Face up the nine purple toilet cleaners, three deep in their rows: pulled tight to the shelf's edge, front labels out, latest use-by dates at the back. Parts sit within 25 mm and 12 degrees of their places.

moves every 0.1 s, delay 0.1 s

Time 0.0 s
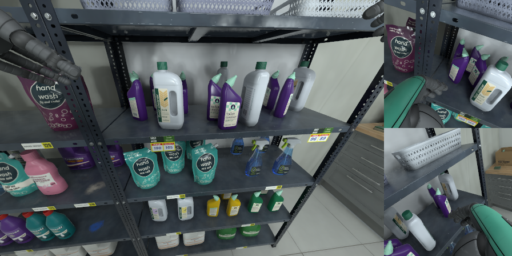C528 R575486318454560566583502556096t515488623i521606624m504606625r487607622l472604602e620510222 L445504315560567544563495422096t515512623i521394624m504394625r487393622l472396602e374531254

hold
B500498501
B499492502
B498484504
B497476505
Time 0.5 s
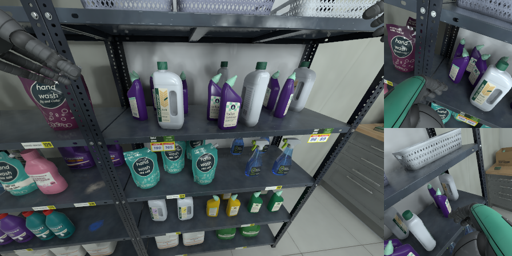C528 R574486318455560566583501556096t515488623i521606624m504606625r487607622l472604602e621510222 L445505315560567544563495422096t515512623i521394624m504394625r487393622l472396602e375531254

B497469507
B496462509
B496457510
B495454511
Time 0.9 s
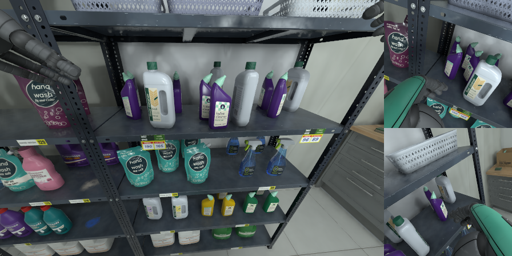C528 R575486318454560566583501556096t515488623i521606624m504606625r487607622l472604602e618510222 L445504315560567544563495422096t515512623i521394624m504394625r487393622l472396602e372531254

B495452512
B495451512
B496451512
B496453511
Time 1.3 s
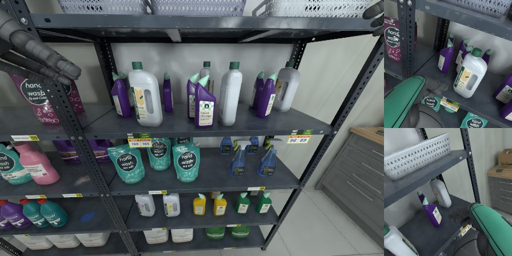C528 R575486318454560566583501556096t515488623i521606624m504606625r487607622l472604602e618510222 L445504315560567544563495422096t515512623i521394624m504394625r487393622l472396602e372531255

R500500501 B496456510
B496461509
B496466509
B497473507
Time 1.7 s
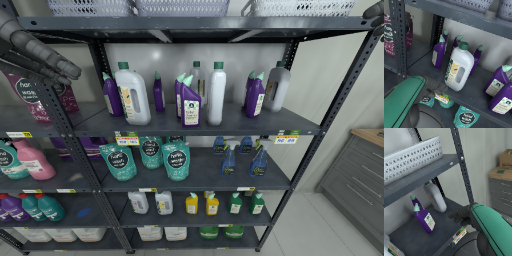C528 R575486318454560566583502556096t515488623i521606624m504606625r487607622l472604602e617510222 L445504315560567544563495422096t515512623i521394624m504394625r487393622l472396602e371531254

B498480505
B499489502
hold
hold
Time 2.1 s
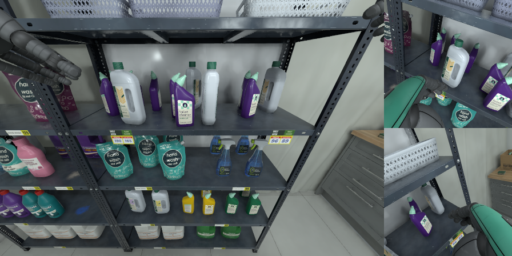C528 R575486318454559566583502556096t515488623i521606624m504606625r487607622l472604602e619510222 L445504315560567544563495422096t515512623i521394624m504394625r487393622l472396602e373531254

hold
hold
hold
hold
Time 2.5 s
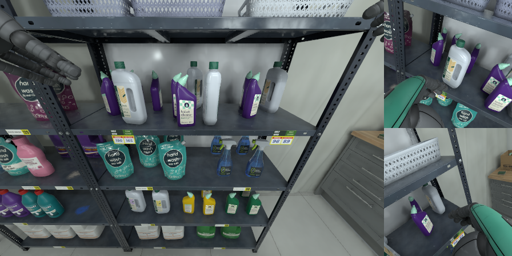C528 R574486318454560566583501556096t515488623i521606624m504606625r487607622l472604602e621510222 L445504315560567544563495422096t515512623i521394624m504394625r487393622l472396602e375531253

hold
hold
hold
hold
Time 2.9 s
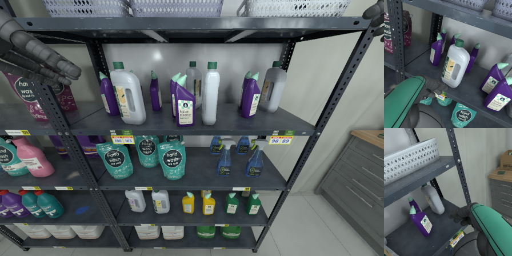C528 R575486318454560566583502556096t515488623i521606624m504606625r487607622l472604602e620510222 L445504315560567544563495422096t515512623i521394624m504394625r487393622l472396602e374531254

R500498500 L500498500
R501493499e498490494 L501493499e503498510
R501485499e497480490 L501485499e505495517
R500480500e497475491 L500481500e506490517
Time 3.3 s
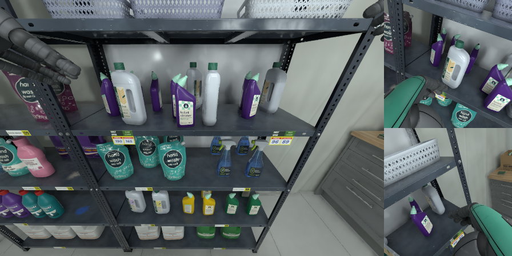C528 R575485318454560566583502556096t515488623i521606624m504606625r487607622l472604602e620511221 L445504315560567544563495422096t515512623i521394624m504394625r487393622l472396602e375533256

R499484500e498478493 L500484501e506491515
R499491501e498486494 L500491501e506497514
R500497501e499495496 L500498501e504502510
hold
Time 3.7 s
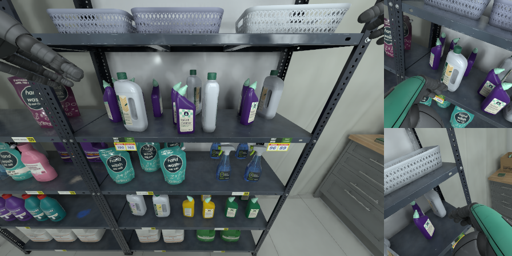C527 R574487319454560566583501556096t515488623i521606624m504606625r487607622l472604602e619508219 L445505316560567544563495422096t515512623i521394624m504394625r487393622l472396602e377536264

hold
hold
R500500501 L499499501
R502504507501499501500 L492500509500503497500e493503485
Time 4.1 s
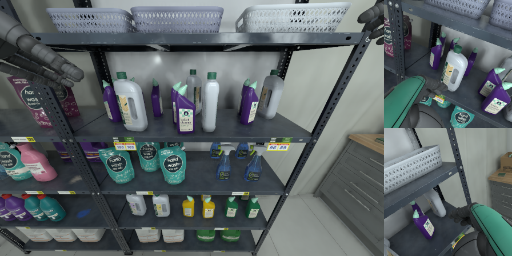C527 R575486319454560566583502556096t515488623i521606624m504606625r487607622l472604602e618508218 L445505316560567544563495422096t515512623i521394624m504394625r487393622l472396602e378537264

R505509515503497503500 L485501518500506493500e487505470
R506512519503496504500 L480501522500507492500e486506466
R506511519503497504500 L480501523501507492500
R507511518503497503500 L481502522501506492500
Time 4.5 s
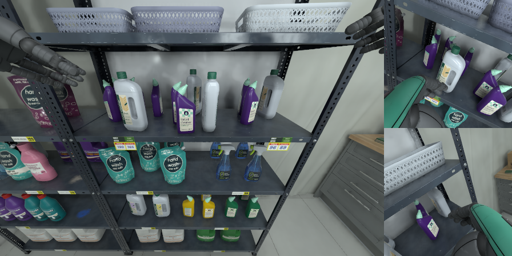C527 R576490325449555566580503560096t515488623i521606624m504606625r487607622l472604602e621512221 L439505323569561538555489417096t515512623i521394624m504394625r487393622l472396602e374538255

R507512517504497503500 L482502521501506492500
R506513516504498504500 L483503520501506493500
R505513515504499504500 L483504520501505493500
R505513514503499503500 L484505518501505493500
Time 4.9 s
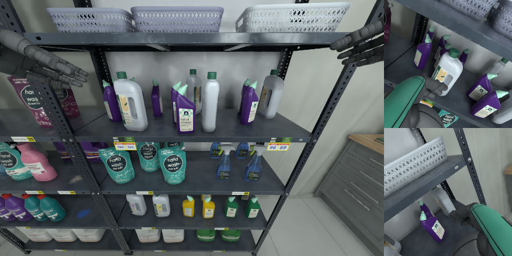C527 R579495333444549567578504563096t515488623i521606624m504606625r487607622l472604602e624520226 L432506332579553532545484412096t515512623i521394624m504394625r487393622l472396602e371539246

R505514513503499503500 L484506517501505493500
R505515511504500503500 L485508515502504494500
R505516510504500503500 L487509513502503495500
R504516508503500503500 L488510510502502496500
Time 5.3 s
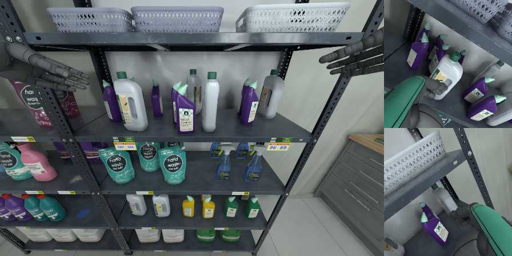C527 R581501338441543568577504564096t515488623i521606624m504606625r487607622l472604602e627531232 L426509339586544527537482409096t515512623i521394624m504394625r487393622l472396602e371538241

R503516507503501503500 L489511509503502496500
R503517504504501503500 L490513506503502496500
R503517502504501503500 L490514503503501497500
R504518500503501503500 L491514500503500498500
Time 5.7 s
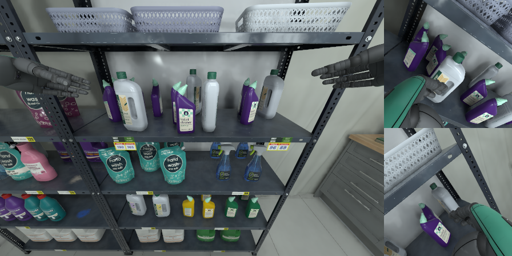C527 R582508340440536571577504564096t515488623i521606624m504606625r487607622l472604602e626550242 L422514342589538525533483407096t515512623i521394624m504394625r487393622l472396602e371533234

R504517498503501502500 L492514498504499498500
R505517496503500502500 L493515495504499499500
R505518494503500501500 L494516493504498500500
R505518492503500501500 L494516491504497500500
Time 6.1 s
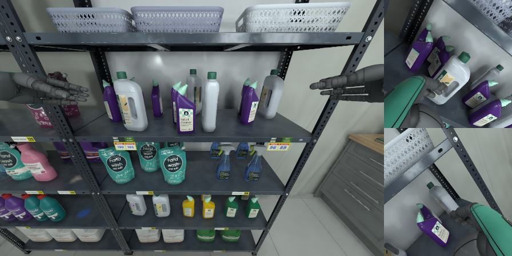C527 R584515339439531573577504563096t515488623i521606624m504606625r487607622l472604602e621567245 L418520341590534528534488407096t515512623i521394624m504394625r487393622l472396602e372528225

R505517490503499501500 L493515490503497500500
R506516488502498501500 L493514488503497500500
R507516486502497501500 L494514486503497500500
R508516484502497501500 L494514484503497500500
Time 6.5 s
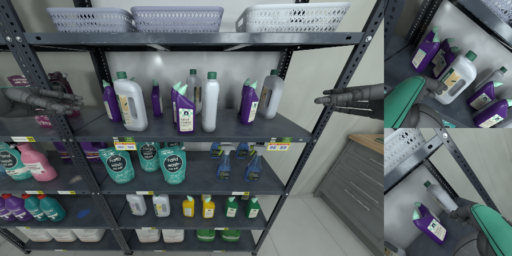C527 R586523335437527573576502564096t515488623i521606624m504606625r487607622l472604602e614581242 L416527337588532534538493408096t515512623i521394624m504394625r487393622l472396602e373526216

R508515483502496500500 L494513483503497500500
R509514481501495500500 L493511483503496500500e507507477
R509513480501495500500 L492510482502496500500e507512477
R510513480500494499500 L491509481502496500500e508514477
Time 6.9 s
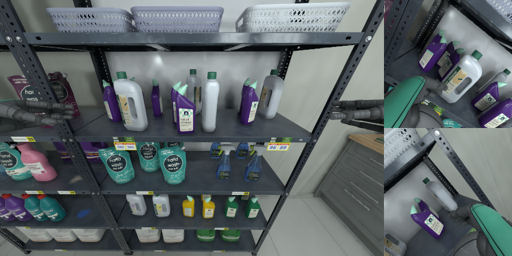C527 R590529327433525570572501569096t515488623i521606624m504606625r487607622l472604602e606592237 L413532330586530540543497410096t515512623i521394624m504394625r487393622l472396602e376528206

R510513479500493499500 L491508481502496500500e510511475
R511512478500493500500e487511487 L490507481502496500500e511513476
R512512478500493500500 L489506480501496499500e512515476
R512511477500492499500 L489505479501496499500e513516478
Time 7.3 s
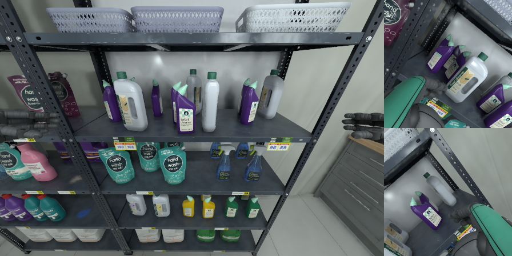C527 R594535317427525563566500575096t515488623i521606624m504606625r487607622l472604602e600598232 L408535322584528547549500413096t515512623i521394624m504394625r487393622l472396602e380534195

R510511478500492499500 L489505479501496499500e514518479
R506506487 L488503480501495499500e515517480
R502502496 L488504481501496499500
L492502488
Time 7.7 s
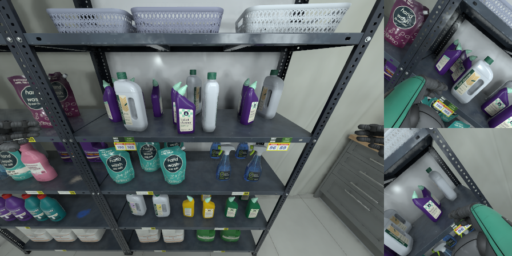C527 R598538310422525557559500581096t515488623i521606624m504606625r487607622l472604602e596601229 L403537314581526553555500417096t515512623i521394624m504394625r487393622l472396602e386541186

L498501496500499500500
R500500501
hold
hold
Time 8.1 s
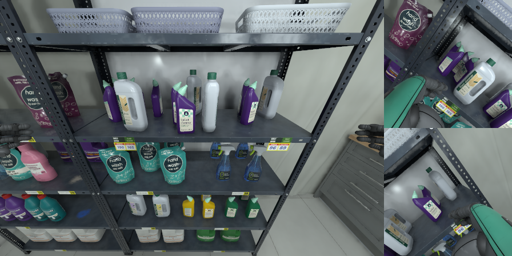C527 R598538310422526557559500581096t515488623i521606624m504606625r487607622l472604602e596601229 L402538312580526555556500417096t515512623i521394624m504394625r487393622l472396602e389543182

hold
L486490503492500502500e491491511
L473480507485500505500e484477519
L467474510482499506500e481470527
L468473512481500506500
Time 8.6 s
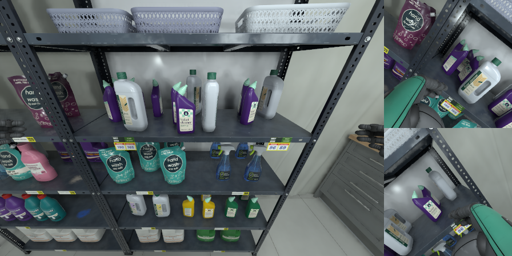C527 R598538310422526557559500581096t515488623i521606624m504606625r487607622l472604602e596601230 L396534313579534551557493418096t515512623i521394624m504394625r487393622l472396602e386538187

L469471515481501505500
L471470517482502505500
L478474519486503504500e483484549
L487478520491505502500e486492549
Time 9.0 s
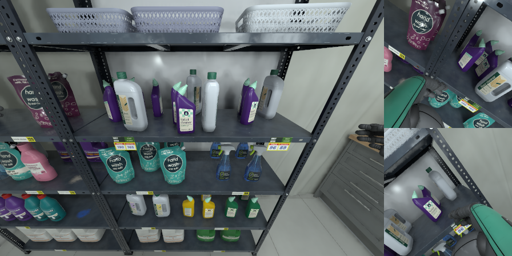C527 R598538310422526557559500581096t515488623i521606624m504606625r487607622l472604602e596601229 L383523318575554538557476421096t515512623i521394624m504394625r487393622l472396602e377527204

L493480520493506501500
L496483520495506500500
L502488519499506499500e493524550
L507492517503507497500e497539557
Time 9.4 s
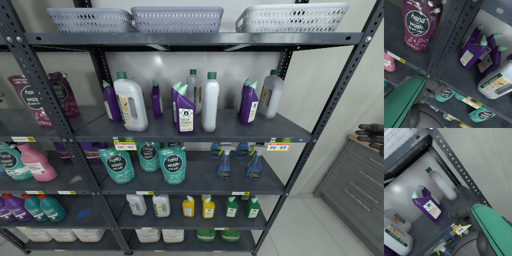C527 R598538310422526557559500581096t515488623i521606624m504606625r487607622l472604602e596601229 L378515326577559525551467421096t515512623i521394624m504394625r487393622l472396602e371528227

L509493516504507496500e502540557
L510492517504507495500e507524547
L517493519507508495500
L527497521510510493500
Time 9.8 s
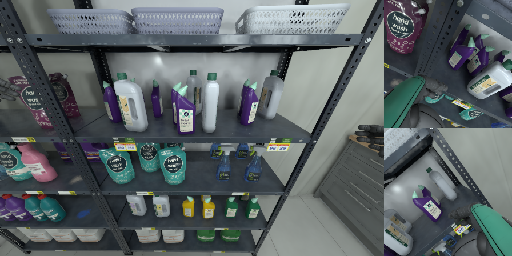C527 R598539310422526557559500581096t515488623i521606624m504606625r487607622l472604602e596602229 L382512333582554519541468415096t515512623i521394624m504394625r487393622l472396602e372542249

L534502520513511492500
L536507516515509491500e501525496
L533512507515506491500e502534493
L527516497513503492500e509549498
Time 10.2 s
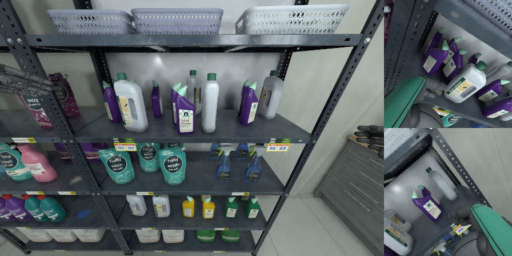C527 R598539310422526557559500581096t515488623i521606624m504606625r487607622l472604602e595601229 L395513341590541515525480405096t515512623i521394624m504394625r487393622l472396602e373549253

L522518490512500493500e516555500
L518523482511497494500
L511527470510491495500
L503531459507486497500
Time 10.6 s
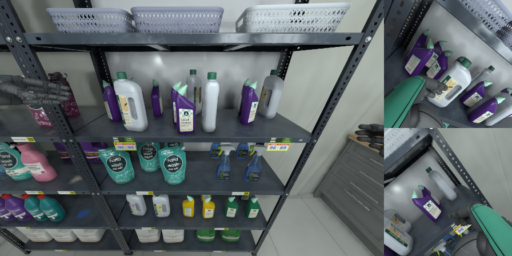C527 R598538310422526557559500581096t515488623i521606624m504606625r487607622l472604602e596601229 L405520338594528521524495403096t515512623i521394624m504394625r487393622l472396602e380572251

L497530454503484500500
L493527454500484501500
L491526455498484502500
L493520466498488502500
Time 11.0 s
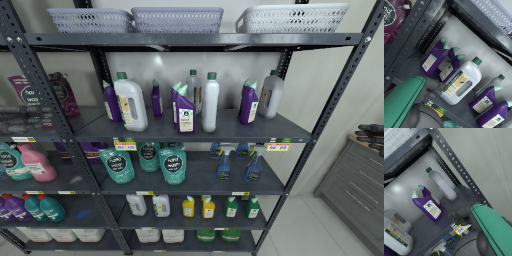C527 R598538310422526557559500581096t515488623i521606624m504606625r487607622l472604602e596601229 L404533321586524545546501411096t515512623i521394624m504394625r487393622l472396602e394595237

L497510484498495501500
hold
hold
hold
